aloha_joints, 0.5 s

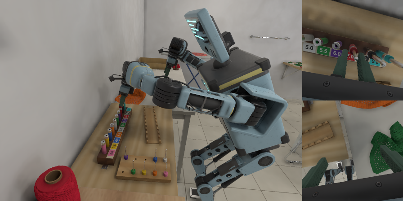R joints 133 59 -66 132 -77 107 -106, 396 -250 227, 26 0 -97, 0 -100 0, 110. L joints 133 10 -95 70 -92 84 -120, 638 35 130, 26 1 -97, 1 -100 -1, 21. Torso joints 345. Base. Camera 429 841 567, 5 -89 -45, -100 -8 4
[2.319, 0.181, -1.659, 1.225, -1.603, 1.466, -2.087, 0.19, 2.327, 1.030, -1.156, 2.300, -1.342, 1.861, -1.847, 1.00, 0.345, 0.000, 0.000, 0.000]

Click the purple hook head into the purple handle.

[2.384, 0.445, -1.722, 1.556, -1.599, 1.569, -1.515, 0.19, 2.329, 1.031, -1.154, 2.299, -1.340, 1.862, -1.848, 1.00, 0.344, 0.000, 0.000, 0.000]
